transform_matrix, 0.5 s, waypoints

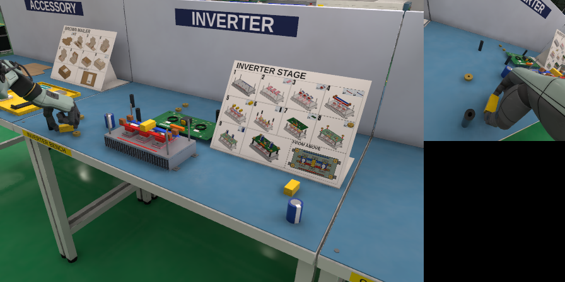R 527 436 25, 12 16 -98, 80 -61 0, 26, tips 19 24 148, 19 86 150, 8 53 83, -13 49 74. Base. Camera -74 -586 517, 74 48 -46, 54 -84 0
matrix: 0.593 0.796 0.125 0.527 0.779 -0.606 0.160 0.436 0.203 0.002 -0.979 0.025; gripper: 0.026; thumb: 0.019 0.024 0.148; index: 0.019 0.086 0.150; middle: 0.008 0.053 0.083; ring: -0.013 0.049 0.074
base: 0.000 0.000 0.000

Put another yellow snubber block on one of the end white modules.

matrix: 0.584 0.803 0.120 0.532 0.787 -0.596 0.158 0.413 0.198 0.002 -0.980 0.117; gripper: 0.012; thumb: 0.020 0.037 0.146; index: 0.021 0.074 0.148; middle: 0.008 0.053 0.077; ring: -0.013 0.050 0.069
base: 0.000 0.000 -0.001
